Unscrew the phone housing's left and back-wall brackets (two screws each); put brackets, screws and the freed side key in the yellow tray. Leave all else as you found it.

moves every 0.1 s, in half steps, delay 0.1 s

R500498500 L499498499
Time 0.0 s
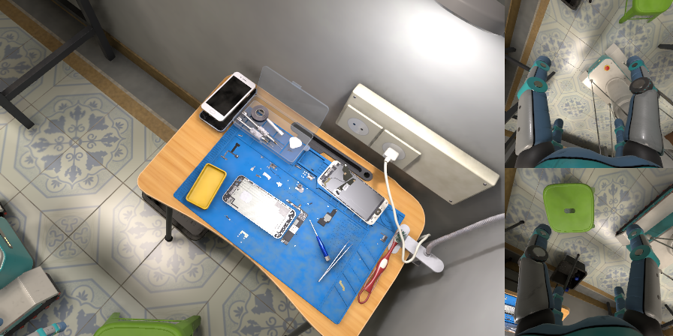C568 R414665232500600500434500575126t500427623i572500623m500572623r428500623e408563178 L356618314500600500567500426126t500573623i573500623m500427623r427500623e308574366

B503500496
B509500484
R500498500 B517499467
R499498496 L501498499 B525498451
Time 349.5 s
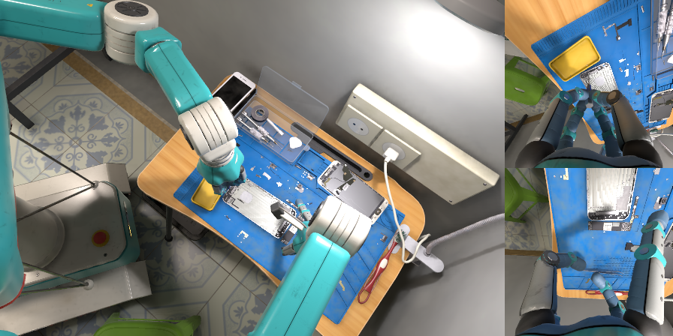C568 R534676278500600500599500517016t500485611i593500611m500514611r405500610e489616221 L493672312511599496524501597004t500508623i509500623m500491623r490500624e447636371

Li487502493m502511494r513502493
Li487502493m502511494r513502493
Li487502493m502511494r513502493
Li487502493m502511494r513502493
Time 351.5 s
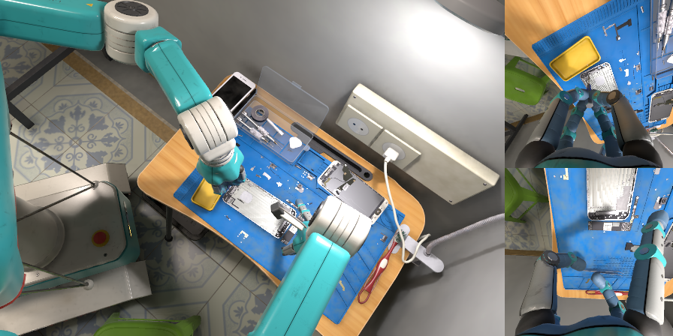C568 R534676278500600500599500517016t500485611i593500611m500514611r405500610e489616221 L493671312511599496524501597004t500508623i509500623m500491623r490500624e447636371

L467480517488500478500i487502493m502511494r513502493
L455492519484500471500i487502493m502511494r513502493
L451496520483500467500i487502493m502511494r513502493
L451498517482502465500i487502493m502511494r513502493
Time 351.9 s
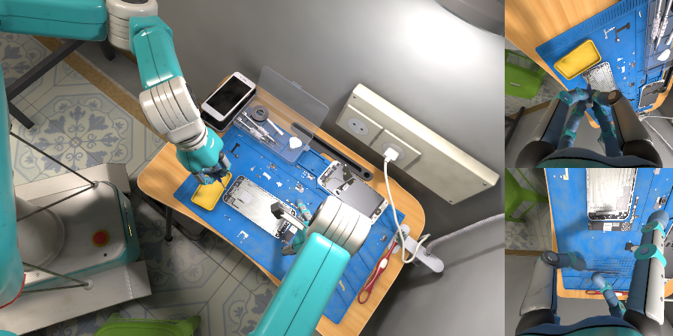C568 R534676278500600500599500517016t500485611i593500611m500514611r405500610e489616221 L486668315529595487525506597004t500508623i508500623m500491623r490500624e445640382

L453506513482502465500i487502493m502511494r513502493
L456516511483502467500t500492495i487502493m502511494r513502493
L460524507482500468500i487502493m502511494r513502493
L467530503483500469500i487502493m502511494r513502493
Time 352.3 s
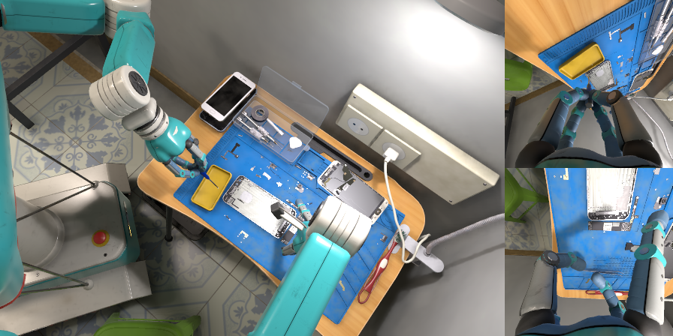C568 R534676278500600500599500517016t500485611i593500611m500514611r405500610e489616221 L477670318551582475528512595004t500508623i508500623m500491623r490500624e438650395

L476534497486502475500i487502493m502511494r513502493e460544531
L486530496491502484500i487502493m502511494r513502493
L496520498496500493500i487502493m502511494r513502493
L500512497i487502493m502511494r513502493
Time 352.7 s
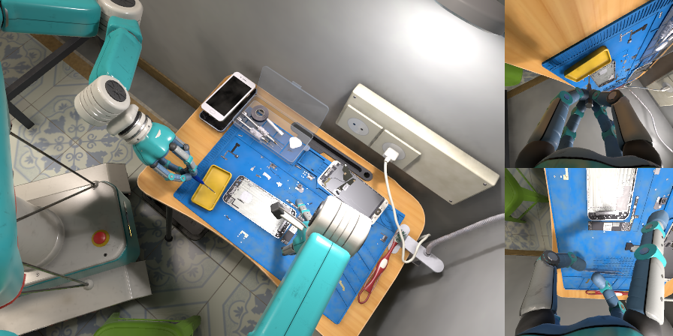C568 R534676278500600500599500517016t500485611i593500611m500514611r405500610e489617221 L473676317563570468531516594004t500508623i508500623m500491623r490500624e430660402

Li487502493m502511494r513502493
Li487502493m502511494r513502493
Li487502493m502511494r513502493
Li487502493m502511494r513502493
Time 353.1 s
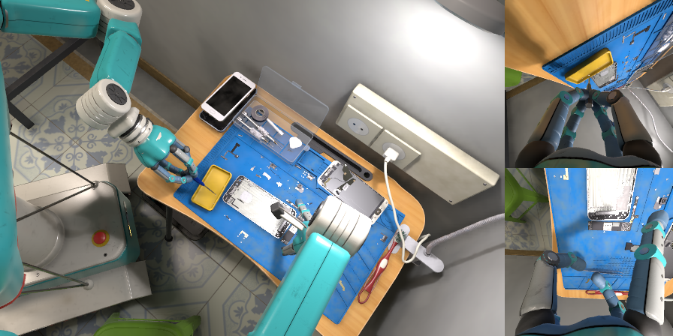C568 R534676278500600500599500517016t500485611i593500611m500514611r405500610e489616221 L473678317563570468531516594004t500508623i508500623m500491623r490500624e429661402

Li487502493m502511494r513502493
Li487502493m502511494r513502493
Li487502493m502511494r513502493
Li487502493m502511494r513502493
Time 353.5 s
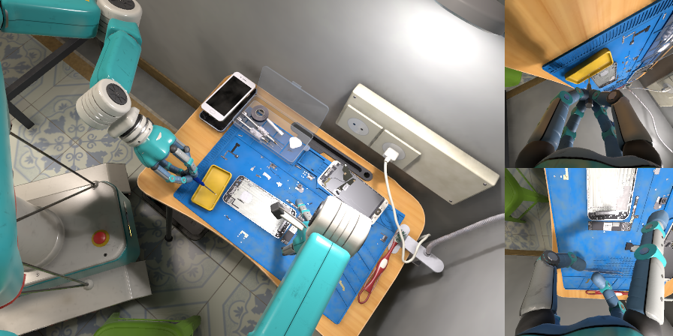C568 R534676278500600500599500517016t500485611i593500611m500514611r405500610e489616221 L473678317563570468531516594004t500508623i508500623m500491623r490500624e429661402

Li487502493m502511494r513502493
Li487502493m502511494r513502493
Li487502493m502511494r513502493
Li487502493m502511494r513502493
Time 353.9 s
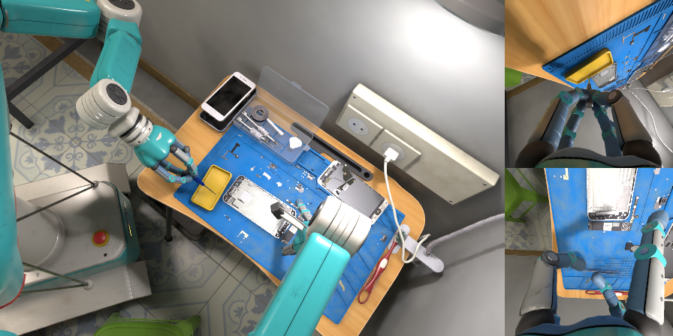C568 R534676278500600500599500517016t500485611i593500611m500514611r405500610e489616221 L473678317563570468531516594004t500508623i508500623m500491623r490500624e429661402

Li487502493m502511494r513502493
Li487502493m502511494r513502493
Li487502493m502511494r513502493
Li487502493m502511494r513502493
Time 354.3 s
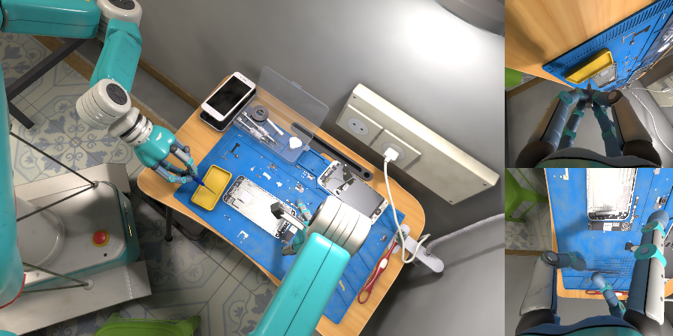C568 R534676278500600500599500517016t500485611i593500611m500514611r405500610e489616221 L473678317563570468531516594004t500508623i508500623m500491623r490500624e429661402

Li487502493m502511494r513502493
Li487502493m502511494r513502493
Li487502493m502511494r513502493
Li487502493m502511494r513502493
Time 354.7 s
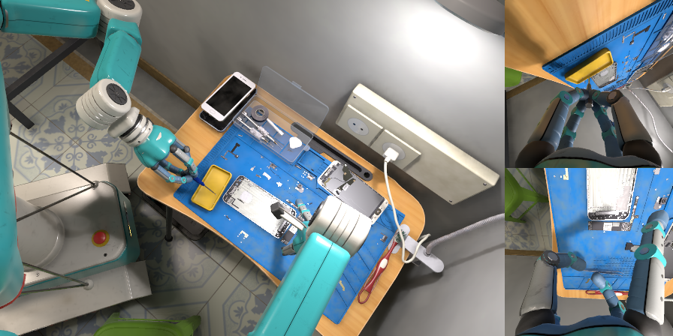C568 R534676278500600500599500517016t500485611i593500611m500514611r405500610e489616221 L473678317563570468531516594004t500508623i508500623m500491623r490500624e429661402

Li487502493m502511494r513502493
Li487502493m502511494r513502493
Li487502493m502511494r513502493
Li487502493m502511494r513502493
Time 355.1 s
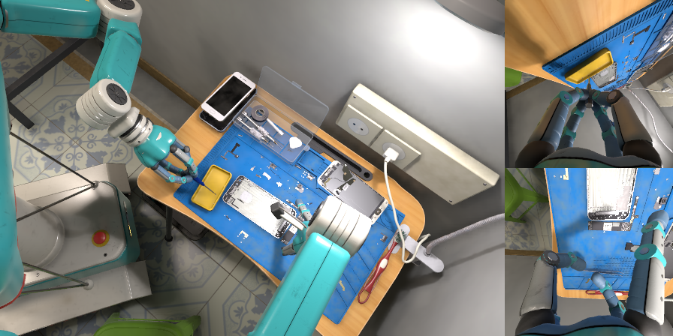C568 R534676278500600500599500517016t500485611i593500611m500514611r405500610e489616221 L473678317563570468531516594004t500508623i508500623m500491623r490500624e429661402

Li487502493m502511494r513502493
Lt500493496i487502493m502511494r514502492
Li487502493m502511494r514502492
Li487502493m502511494r513502493
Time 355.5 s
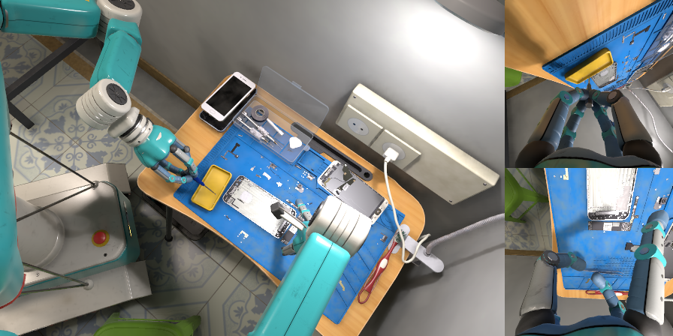C568 R534676278500600500599500517016t500485611i593500611m500514611r405500610e489616221 L473678317563570468531516594004t500508623i508500623m500491623r490500624e429661402

Li487502493m502511494r513502493
Li487502493m502511494r513502493
Li487502493m502511494r513502493
Li487502493m502511494r513502493
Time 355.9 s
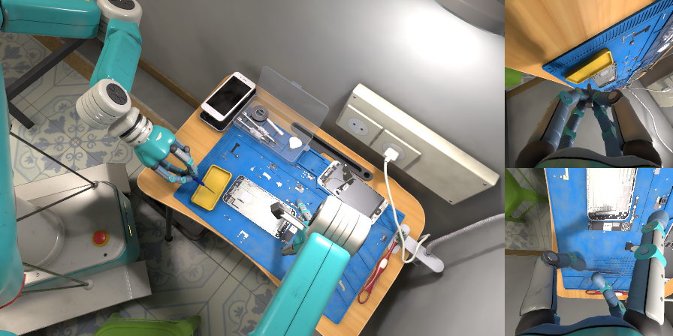C568 R534676278500600500599500517016t500485611i593500611m500514611r405500610e489616221 L473678317563570468531516594004t500509623i509500623m500491623r490500624e429661402

Li487502493m502511494r513502493
Li487502493m502511494r513502493
Li487502493m502511494r513502493
Li487502493m502511494r513502493
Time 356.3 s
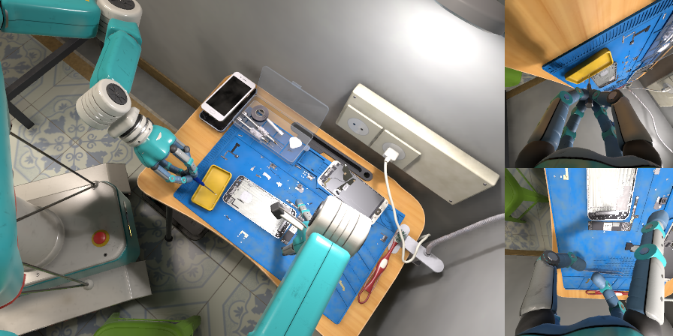C568 R534676278500600500599500517016t500485611i593500611m500514611r405500610e489616221 L473678317563570468531516594004t500509623i509500623m500491623r490500624e429661402

Li487502493m502511494r513502493
Li487502493m502511494r513502493
Li487502493m502511494r513502493
Li487502493m502511494r513502493
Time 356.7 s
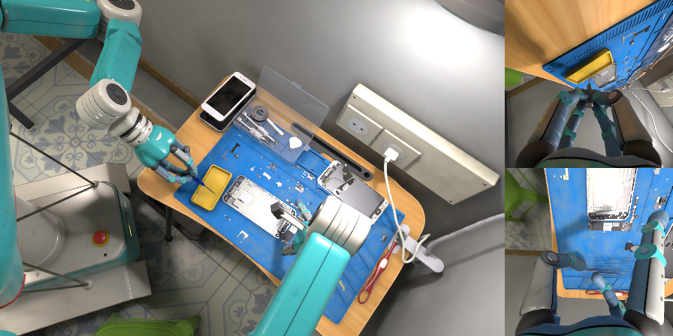C568 R534676278500600500599500517016t500485611i593500611m500514611r405500610e489616221 L473678317563570468531516594004t500509623i509500623m500491623r490500624e429661402

Li487502493m502511494r513502493
Li487502492m502511494r513502492
Li487502492m502511494r513502492
Li487502493m502511494r513502493
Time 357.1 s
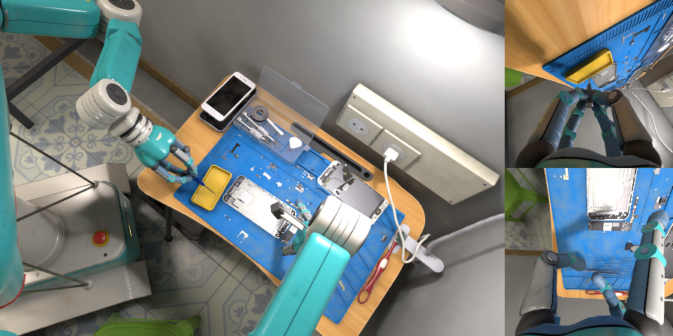C568 R534676278500600500599500517016t500485611i593500611m500514611r405500610e489616221 L473678317563570468531516594004t500509623i508500623m500491623r490500624e429661402

Li487502493m502511494r513502493
Li487502493m502511494r513502493
Li487502493m502511494r513502493
Li487502493m502511494r513502493
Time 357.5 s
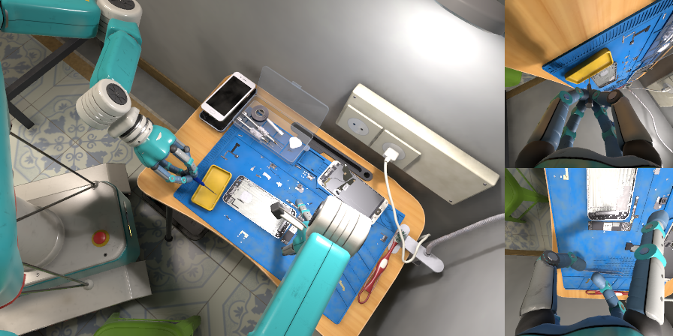C568 R534676278500600500599500517016t500485611i593500611m500514611r405500610e489616221 L473678317563570468531516594004t500509623i508500623m500491623r490500623e429661402

Li487502493m502511494r513502493
Li487502493m502511494r513502493
Li487502493m502511494r513502493
Li487502493m502511494r513502493
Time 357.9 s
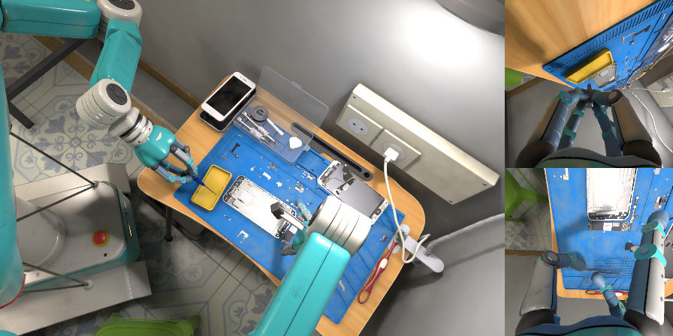C568 R534676278500600500599500517016t500485611i593500611m500514611r405500610e489616221 L473678317563570468531516594004t500509623i508500623m500491623r490500623e429661402

Li487502493m502511494r513502493
Li487502493m502511494r513502493
Li487502493m502511494r513502493
Li487502493m502511494r513502493
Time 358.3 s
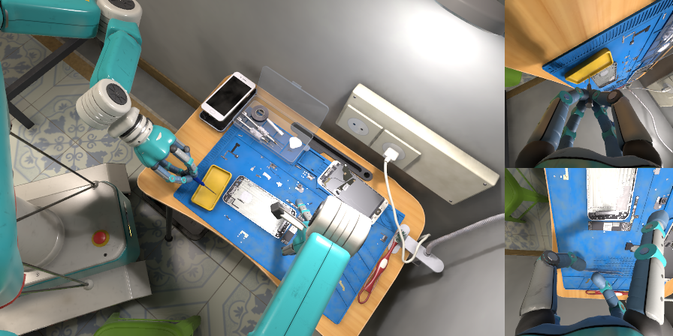C568 R534676278500600500599500517016t500485611i593500611m500514611r405500610e489616221 L473678317563570468531516594004t500509623i508500623m500491623r490500623e429661402

Li487502493m502511494r513502493
Li487502493m502511494r513502493
Li487502493m502511494r513502493
Li487502493m502511494r513502493
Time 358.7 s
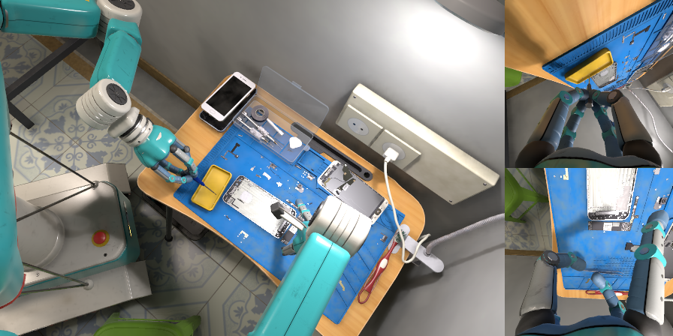C568 R534676278500600500599500517016t500485611i593500611m500514611r405500610e489616221 L473678317563570468531516594004t500509623i508500623m500491623r490500623e429661402

Li487502493m502512494r513502493
Li487502493m502512494r513502493
Li487502493m502512494r513502493
Li487502493m502512494r513502493
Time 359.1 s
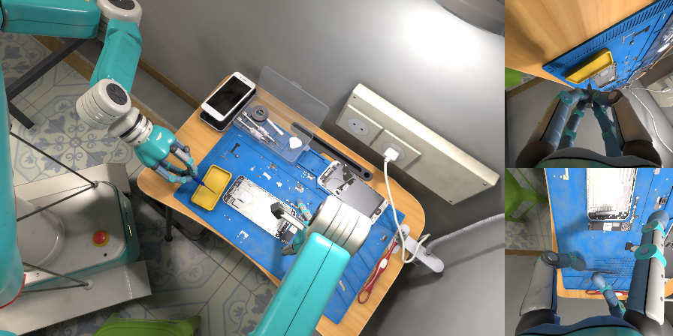C568 R534676278500600500599500517016t500485611i593500611m500514611r405500610e489616221 L473678317563570468531516594004t500509623i509500623m500491623r490500623e429661402

Li487502492m502512493r513502492
Li487502492m502512493r513502492
L501498499i487502492m502512493r513502493
L504496496i487502493m502511494r513502493
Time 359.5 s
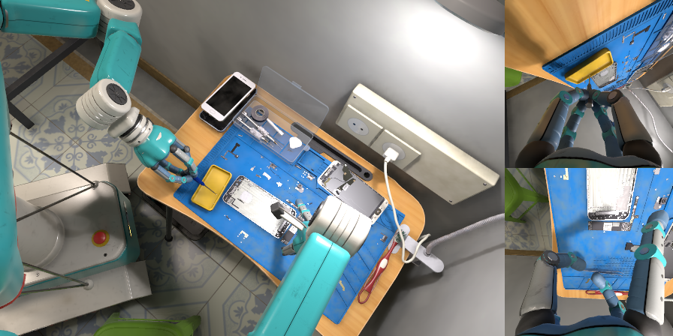C568 R534676278500600500599500517016t500485611i593500611m500514611r405500610e489616221 L473678317563570468531516594004t500509623i508500623m500492623r490500623e429661402

L507496493i487502493m502511494r513502493
L507496493i487502493m501511494r513502493
L507496496i487502493m501511494r513502493
L506494497i487502493m501511494r513502493
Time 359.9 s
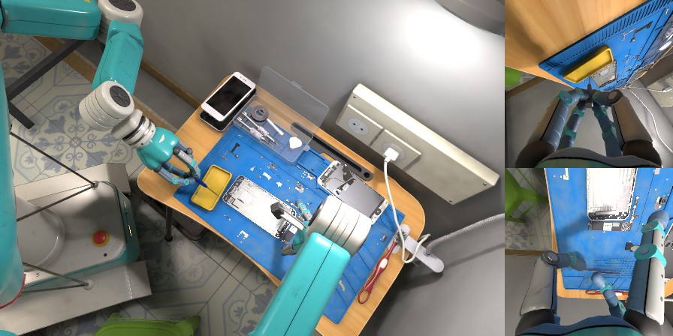C568 R534676278500600500599500517016t500485611i593500611m500514611r405500610e489616221 L475678316563570468531516594004t500509623i508500623m500492623r490500623e430661401

L504494496i487502493m501511494r513502493
L504496496i487502493m501511494r513502493
L504496496i487502492m501511493r513502493
L503496497i487502492m501512493r513502493
